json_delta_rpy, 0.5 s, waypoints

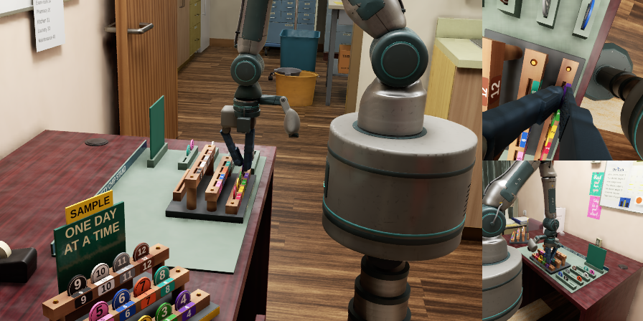R 374 52 72, 0 0 -100, -99 -16 0, 2. Base. Camera -34 1436 616, 27 -90 -35, -95 -30 3

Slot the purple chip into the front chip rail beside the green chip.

{"arm": {"position": {"x": 0.6, "y": 0.0, "z": -12.6}, "rotation": {"roll": 0.1, "pitch": 0.3, "yaw": 0.0}, "grip": 0.03}, "base": {"forward": 0.1, "left": -0.2, "turn_left": 0.0}}
